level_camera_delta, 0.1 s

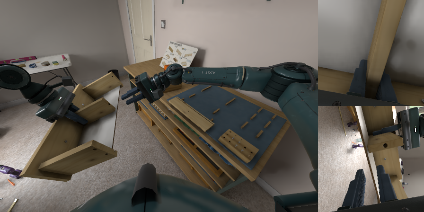R -127 269 337, -89 42 -15, -41 -91 -10, 20. L -291 320 280, 42 90 11, 18 3 -98, 14. Base. Head -5 42. Camera 550, 0 67 74, 100 0 0

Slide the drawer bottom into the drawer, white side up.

R517501501495508497500 L500500499500500500486 B500500500 E499500
